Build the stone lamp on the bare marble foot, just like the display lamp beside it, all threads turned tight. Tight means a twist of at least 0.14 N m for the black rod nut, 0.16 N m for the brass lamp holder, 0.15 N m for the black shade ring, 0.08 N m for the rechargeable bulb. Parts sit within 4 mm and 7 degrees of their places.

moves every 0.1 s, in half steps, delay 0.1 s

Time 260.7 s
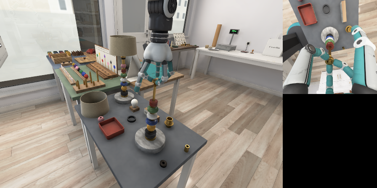C529 R514553371500600500587500451018t500484632i589471645m510514632r488515632l411471645e464413324

R500524497t500505496
R499514499
R497504497
hold
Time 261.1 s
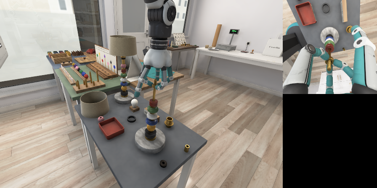C529 R514557371500600500587500451019t500484632i589471645m510514632r488515632l411471645e466416326

hold
Rm502502500l501500500
hold
Rm503504503
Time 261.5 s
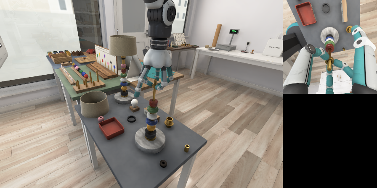C529 R514557371500600500587500451019t500484632i589471645m511515632r488515632l411471645e466416326

Rm503504503
Rm503504503
Rm503504503
Rm503504502
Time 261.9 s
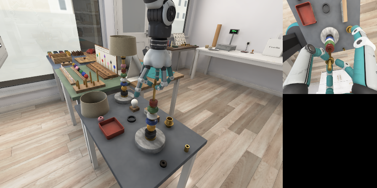C529 R514557371500600500587500451023t500484631i589471645m514519635r488515632l412471645e466416326

hold
hold
R500504497505500494500m505507504
R500508497511500488500
